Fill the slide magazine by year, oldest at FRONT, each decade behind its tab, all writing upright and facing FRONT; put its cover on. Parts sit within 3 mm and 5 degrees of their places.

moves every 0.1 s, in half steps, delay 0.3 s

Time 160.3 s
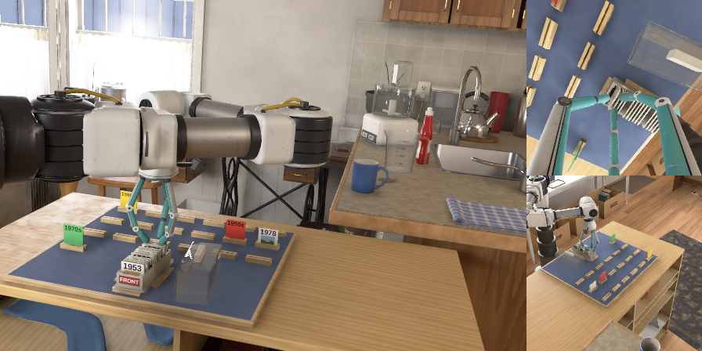C515 R448622542500600502477502403026t500483699i517510699m482510699e517547483

R554472526i497498500
R583480543i496498500e513506471
R605488554
R617496561498500499500
R621498563
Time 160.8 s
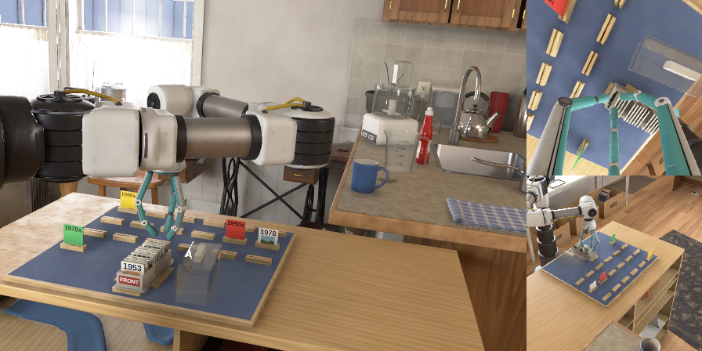C515 R453619544499600502477502403023t500483699i517509700m485509699e517546481

R622498565499498497500
R622496565e499504506
R622496564
R621496563501500498500
R621498563499500497500
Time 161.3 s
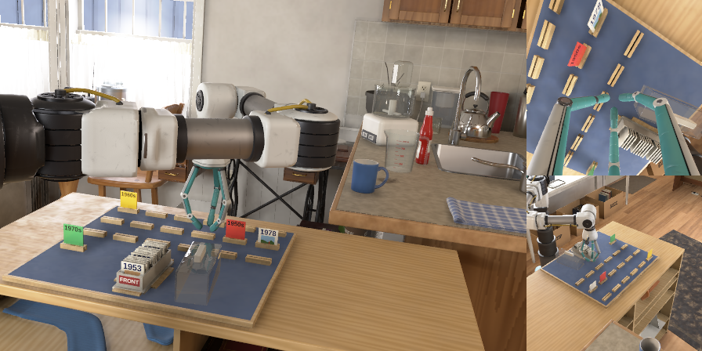C515 R480618560499600501477501403021t500483699i515508700m485508699e519546478

R613498561
R601504553
R580510542
R552520525
R527522514
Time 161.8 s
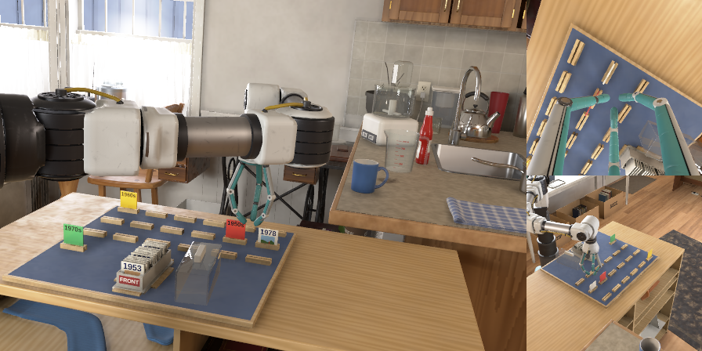C515 R502618572499600500478499403021t500483699i515508700m485508699e517546482

R512516504
R503508499
hold
hold
hold
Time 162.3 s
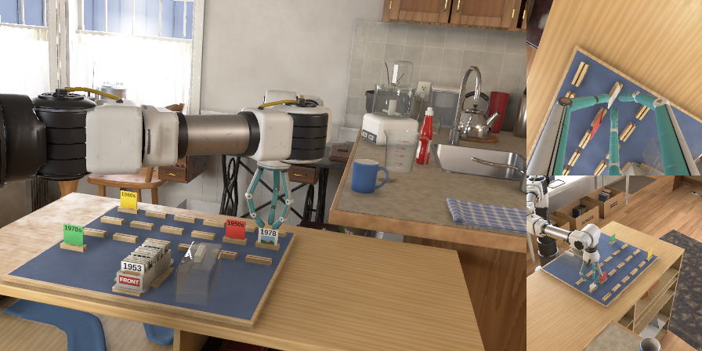C515 R512622577500600500478500403021t500483699i515508700m485508699e515546487

R497506496t500502500i498499500m501500501
R497514494499500502500t500505500i496498500m503498501
R497516494t500505500i495498500m504498500e498508508
R498512495t500505500i496498500m505497500e498508508
R497506496t500505500i496497500m505497500e496508507
Rt500505500i496497500m505498500
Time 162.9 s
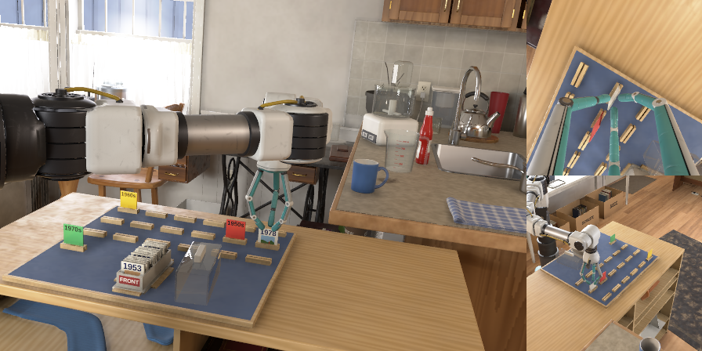C515 R511624577500600500478500403015t500487699i512507700m487507700e515546487

Rt500501500i496497500m505497500
Rt500499500i500500499m505497500
Rt500502499i499499499m502498499
R499492497t500508497i493495497m506496496
R499474497t500513495i486491494m512492493
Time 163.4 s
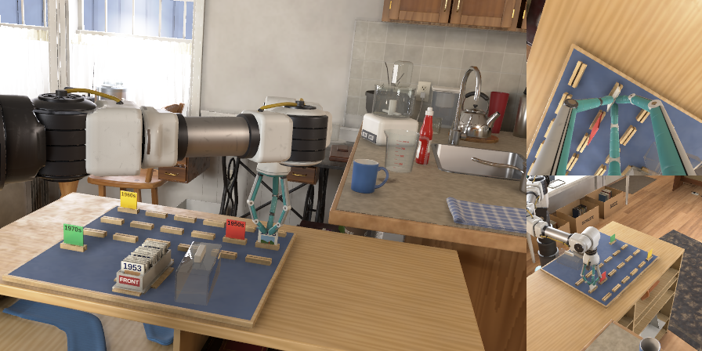C515 R511626577500600500478500403004t500491700i507504700m494504700e515547487

R497450496t500515494i482489492m517489491
R489418492m516490492
R473398482
R442414465
R410444448501500503500e513504475
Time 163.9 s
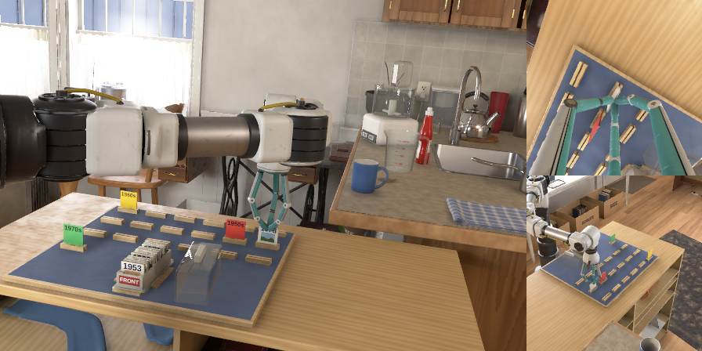C515 R511623577500600500478500403000t500492699i504504699m496504699e515547486

R387474436502500505500e514510469
R378488432502500510500
R376496431501500512500
R374498430502500514500
R374498430502500514500e510510476
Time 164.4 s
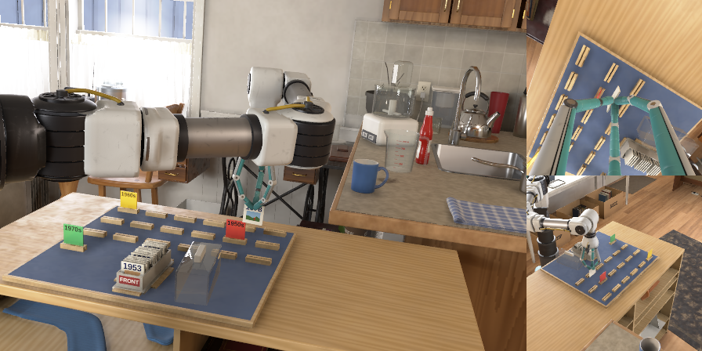C515 R499609570499600501478501403000t500493699i504504699m496504699e517546482

R374498430501500512500
R374498430502500510500
R377500434501500507500
R390506438
R408514448e496502512
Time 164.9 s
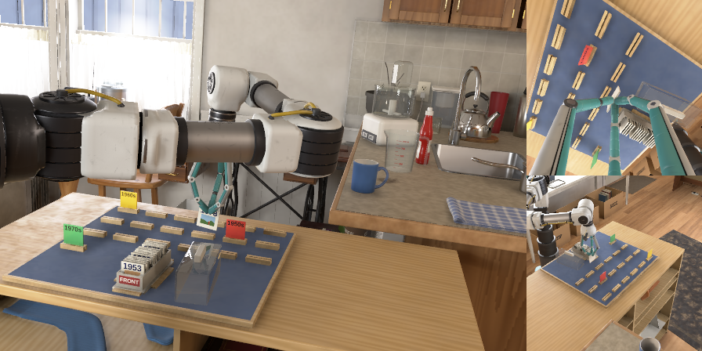C515 R470608555491600503477501403000t500493699i504504699m496504699e520548475

R437524465
R464530479
R484524492
R496516495
R499506497499500502500
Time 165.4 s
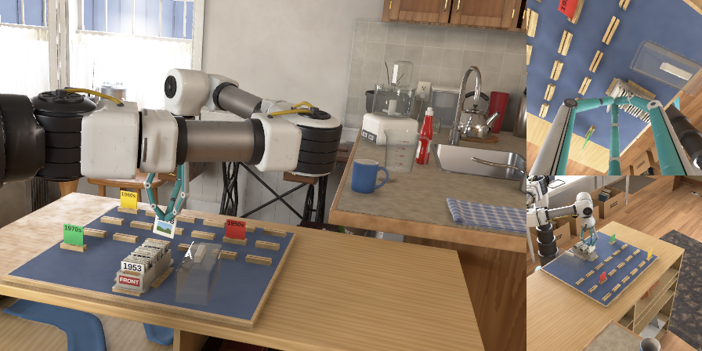C515 R451611544489599503477501403000t500493699i504504699m496504699e519548477

hold
hold
hold
R497500496
R498504495499498497500
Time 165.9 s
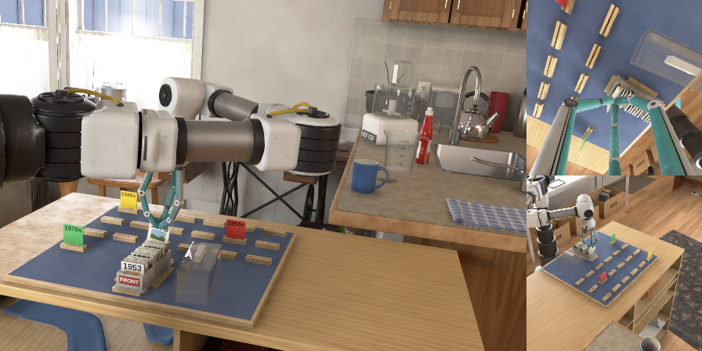C515 R449615544488599503477500403000t500493699i504504699m496504699e519548477

R497508494500498496500
R498512495
R498512495
R503508495
R506504497
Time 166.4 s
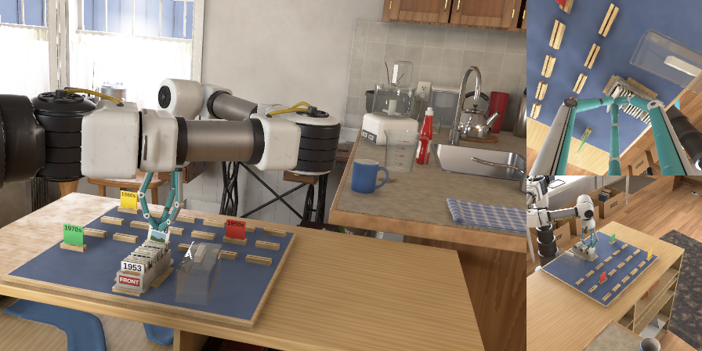C515 R449616543489599502478500402000t500493699i504504699m496504699e519548477

R504504497499500497500
R501506498498500495500
R494510499497500492500
R491510500498500490500
R489510499499500488500
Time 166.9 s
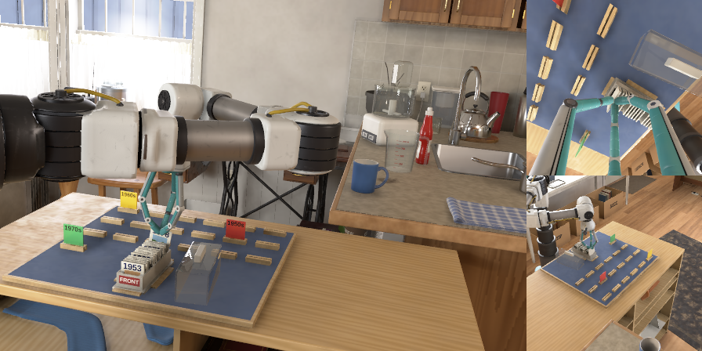C515 R450618543491600502478500402000t500493699i504504699m496504699e519547477

R489510499498500487500
R491510500497500489500
R491512500498500490500
R494510499499500493500
hold
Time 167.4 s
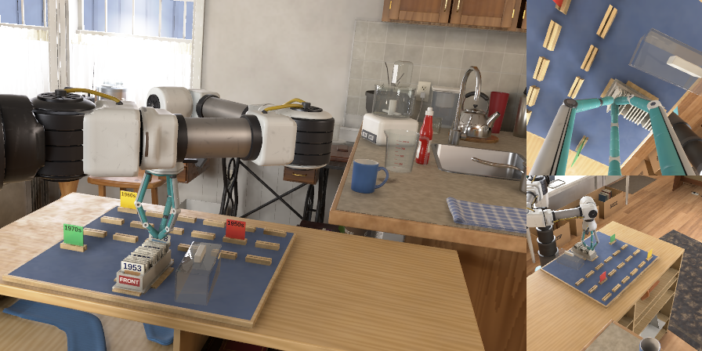C515 R449621543498600500478500402000t500493699i504504699m496504699e516547483

R497502496499500497500
hold
R499498497
hold
Rt500513496i486491494m514491494
